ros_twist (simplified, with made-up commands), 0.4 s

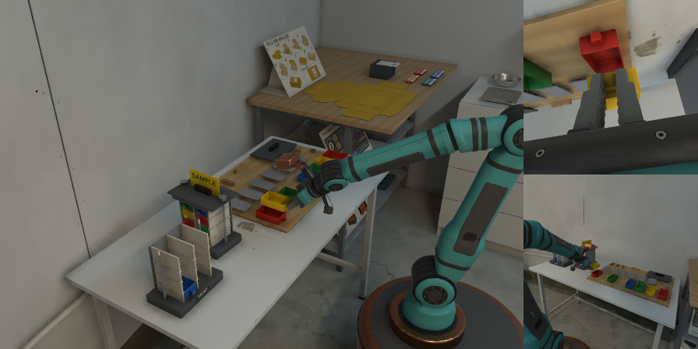R 557 -66 105, 64 -26 -73, 38 93 0, 13. Base. Camera 350 1400 1045, 18 -86 -48, -98 -20 -2

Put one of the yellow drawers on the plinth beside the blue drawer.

twist: {linear: {x: 0.042, y: 0.234, z: -0.015}, angular: {x: 0.00, y: 0.03, z: 0.01}}
gripper: {position: 0.000}
cmd_vel: {linear: {x: 0.000, y: 0.000}, angular: {z: 0.000}}
